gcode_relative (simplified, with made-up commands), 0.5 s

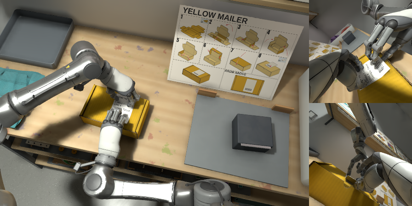R 501 192 95, 82 0 -57, 57 -1 82, 26, tips 15 28 135, 26 71 135, 7 71 136, -11 44 71. L 578 190 80, 0 0 -100, 6 100 0, 34, tips 15 -26 134, 26 -76 135, 7 -76 134, -11 -45 65. Base. Camera 166 0 969, 43 8 -90, 22 -98 2

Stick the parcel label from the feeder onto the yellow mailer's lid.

T1 G91 G1 X-11.1 Y0.8 Z1.9 A0.0 B0.0 C0.0 S24.7
T2 G91 G1 X0.0 Y0.0 Z0.0 A0.0 B0.0 C0.0 S36.2
T2 M100 (thumb) 0.0 1.3 -0.7
T2 M100 (ring) 0.0 0.8 2.9
